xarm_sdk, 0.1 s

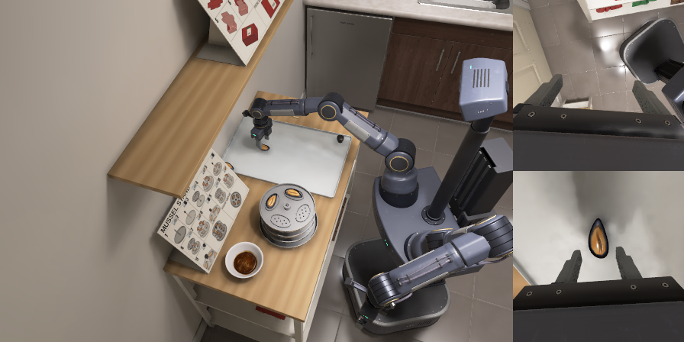R 572 -527 59, 1 0 -100, -68 -73 -1, 53. L 377 343 181, 6 -6 -100, -70 -71 0, 110. Base. Camera 664 682 1503, -2 -59 -81, -98 16 -10
right.set_servo_cartesian([571.7, -526.8, 58.6, -179.7, -0.1, -42.7])
right.set_gripper_position(408)
left.set_servo_cartesian([376.7, 342.7, 181.0, -179.9, -5.1, -44.5])
left.set_gripper_position(850)
base.move(0.0, 0.0, 0.0)

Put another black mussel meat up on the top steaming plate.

right.set_servo_cartesian([571.9, -527.0, 58.3, -179.8, -0.1, -42.8])
left.set_servo_cartesian([376.9, 342.6, 181.0, -179.9, -5.0, -44.5])
base.move(-0.1, 0.1, 0.0)
